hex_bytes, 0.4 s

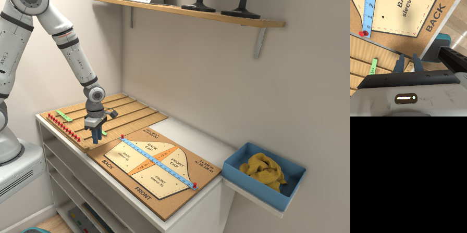R -286 591 867, 0 100 0, -19 0 -98, 24. Base. Camera 665, 5 45 89, 99 -10 0

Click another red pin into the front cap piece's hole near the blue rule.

3D2708837800800800C8E800800800
